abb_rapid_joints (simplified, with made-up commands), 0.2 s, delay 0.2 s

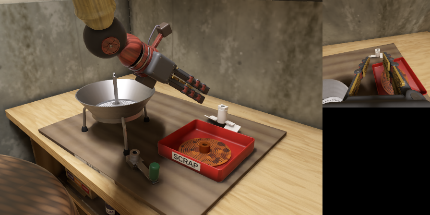R joints -1 -3 65 96 -133 38 -20, 622 -111 151, 69 -44 -58, -53 -84 1, 44. Torso joints 259. Camera -39 -300 405, 84 35 -40, 38 -93 -2
MoveAbsJ [-1.4,-2.8,64.9,96.2,-132.5,38.2,-19.8], v10, fine, tool0;
g_MoveTo 43.8;
Set_torso [258.9];

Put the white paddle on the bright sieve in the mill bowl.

MoveAbsJ [5.0,5.0,68.5,85.1,-144.9,37.5,-14.6], v300, fine, tool0;
